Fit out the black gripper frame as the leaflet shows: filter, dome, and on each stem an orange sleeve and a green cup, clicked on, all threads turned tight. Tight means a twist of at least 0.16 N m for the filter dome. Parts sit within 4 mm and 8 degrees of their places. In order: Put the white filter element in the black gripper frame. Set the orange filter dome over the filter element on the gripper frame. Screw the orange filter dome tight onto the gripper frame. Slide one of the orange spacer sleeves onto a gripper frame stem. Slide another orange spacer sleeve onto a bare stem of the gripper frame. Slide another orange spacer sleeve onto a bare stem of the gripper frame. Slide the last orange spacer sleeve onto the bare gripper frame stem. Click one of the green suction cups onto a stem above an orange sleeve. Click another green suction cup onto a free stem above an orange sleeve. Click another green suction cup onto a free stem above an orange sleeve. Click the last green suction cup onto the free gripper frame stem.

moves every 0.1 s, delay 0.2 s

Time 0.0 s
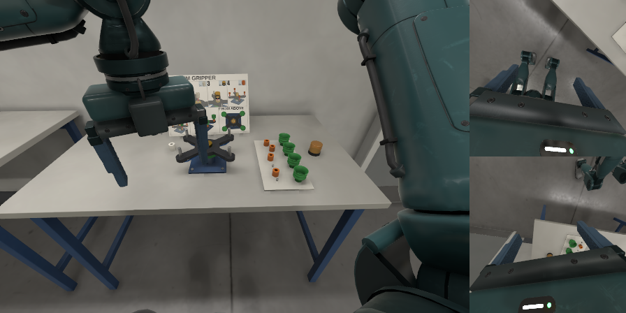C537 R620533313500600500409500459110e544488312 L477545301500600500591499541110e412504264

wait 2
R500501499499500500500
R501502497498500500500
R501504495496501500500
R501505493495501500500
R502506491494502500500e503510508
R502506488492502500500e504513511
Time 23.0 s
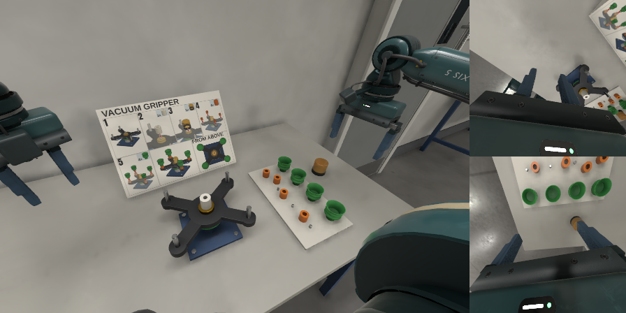C537 R583565349500600500449500586110e621524286 L427557301501600501559499581044e381521240

L477528491
L487524495
L494517498
L498508500
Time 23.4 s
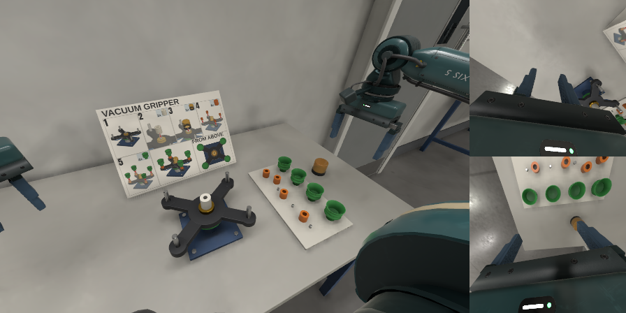C537 R583565349500600500449500586110e622524286 L410566295500600501559499581044e375528229

L500503500
hold
hold
hold
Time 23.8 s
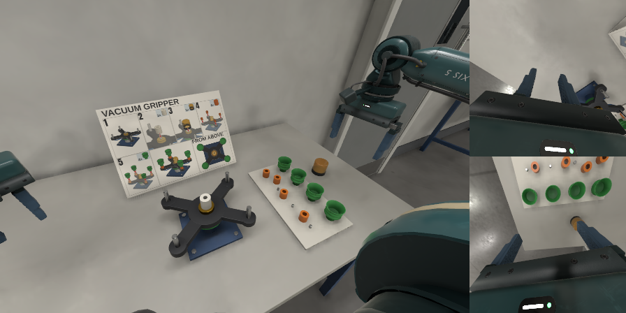C537 R583565349500600500449500586110e621524286 L408573294500600501559499581044e375530227

R501501501
R503503503500500501500
R506507505500501503500
R509511508500501504500
R511515511500501504500e501515503
R512519514500500504500e500518505
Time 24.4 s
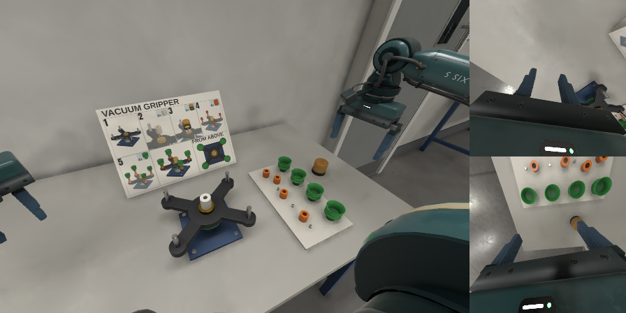C537 R585566350498600500449499586110e622526286 L408573294500600501559499581044e375530227

R511523515500499505500e500522507
R510527517500498505500
R507529519500497505500
R505532520499496504500e492522514 Le501500500
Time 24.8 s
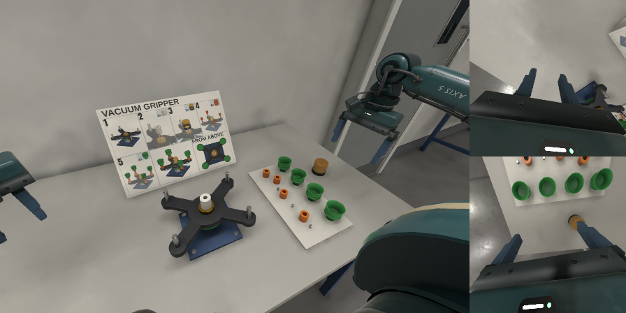C537 R590574356492600499450496586110e622533288 L408572294500600501559499581044e375530227

R501532521499495503500e489519517 Le501496500
R497529523500493501500e486516521
R494527523501492499500e485514520
R492523524501491498500e483509521
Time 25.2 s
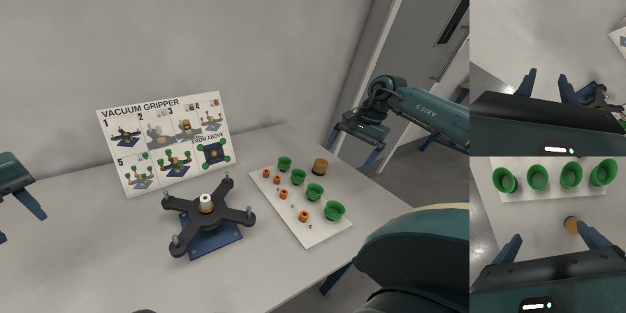C537 R592588364485599498445494583110e619543294 L408573294500600501559499581044e375530227

R492518524501490497500e481506522
R493512524502490496500e481503521
R494508522503491495500e483499519
R495504520503492494500e485496515
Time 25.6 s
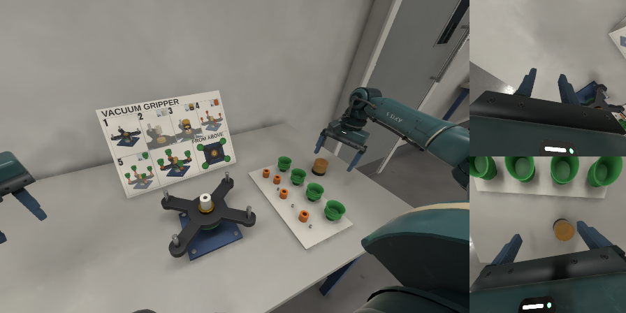C537 R590597374487599496435495575110e611548303 L408573294500600501559499581044e375529227

R497500518503493494500e486495515
R498498515502494495500e488495511
R499497511502496496500e492496507
R500497508501498497500e494497504
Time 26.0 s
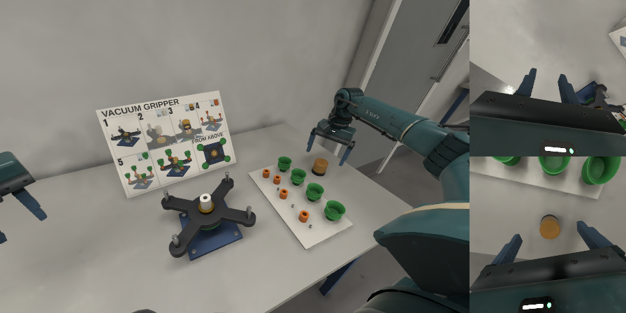C537 R588600383496600498425498567110e604547310 L408573294500600501559499581044e375529227

R501498504501499498500e497499503
R500500501e499499502
hold
hold
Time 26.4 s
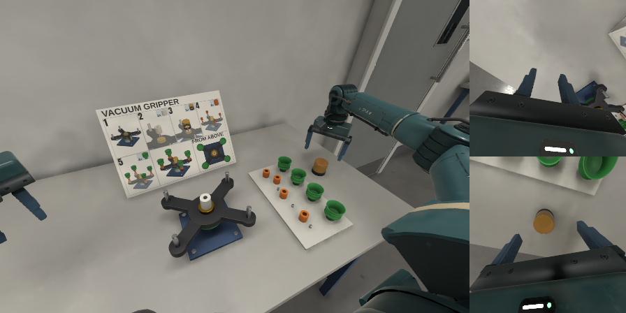C537 R588598386500600500423500563110e601545313 L408572294500600501559499581044e375529227

hold
R502503498500500500460
R504507497500500500460
R504514496500500500463
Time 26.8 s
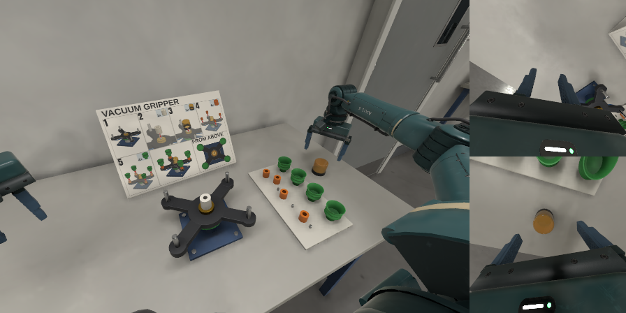C537 R588599386500600500423500563109e601545313 L408573294500600501559499581044e375529227

R503520497
R502524498
R501525499
R499521500500500501500
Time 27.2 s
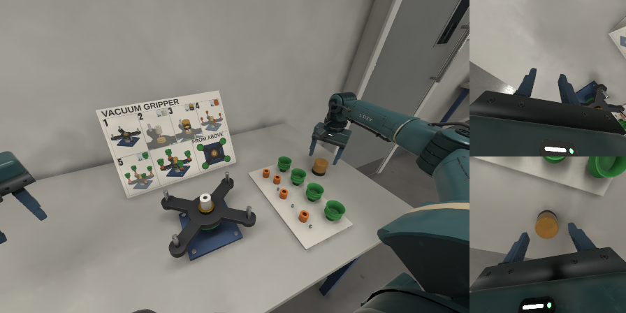C537 R589605385501600500423500563073e603547312 L408573294500600501559499581044e375529227

R499515500500500501473
R500508500
R500503500
R500501500
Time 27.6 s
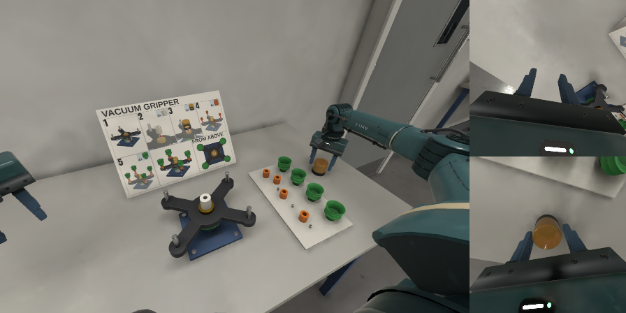C537 R589613385500600500423500563055e602549312 L408573294500600501559499581044e375529227

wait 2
R500492500500499500500
R498481499500498500490
R490471495500494500500
R481467489500489500500
